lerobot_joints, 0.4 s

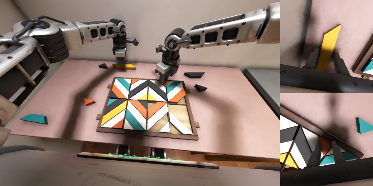R joints 104 23 -119 92 -77 67 19, 465 -98 42, 0 0 -100, 69 -72 0, 29. L joints 88 13 -104 44 -81 79 -56, 597 143 28, 0 0 -100, -100 -7 0, 40. Torso joints 353. Base. Head 4 55. Camera 112 5 415, 57 4 -82, 7 -100 0
{"right_j1.pos": 103.5, "right_j2.pos": 23.2, "right_j3.pos": -119.3, "right_j4.pos": 91.5, "right_j5.pos": -77.1, "right_j6.pos": 66.6, "right_j7.pos": 18.5, "right_grip.pos": 27, "left_j1.pos": 87.8, "left_j2.pos": 12.9, "left_j3.pos": -103.7, "left_j4.pos": 44.0, "left_j5.pos": -81.0, "left_j6.pos": 78.8, "left_j7.pos": -55.7, "left_grip.pos": 36, "t1.pos": 352.5, "forward.pos": 0.0, "left.pos": 0.0, "turn_left.pos": 0.0, "pan.pos": 4.0, "tilt.pos": 54.9}

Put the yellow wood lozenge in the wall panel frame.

{"right_j1.pos": 103.0, "right_j2.pos": 23.1, "right_j3.pos": -119.5, "right_j4.pos": 91.3, "right_j5.pos": -77.5, "right_j6.pos": 66.1, "right_j7.pos": 18.6, "right_grip.pos": 40, "left_j1.pos": 87.8, "left_j2.pos": 12.8, "left_j3.pos": -103.7, "left_j4.pos": 44.0, "left_j5.pos": -81.0, "left_j6.pos": 78.8, "left_j7.pos": -55.7, "left_grip.pos": 0, "t1.pos": 352.6, "forward.pos": 0.0, "left.pos": 0.1, "turn_left.pos": 0.0, "pan.pos": 4.0, "tilt.pos": 54.9}
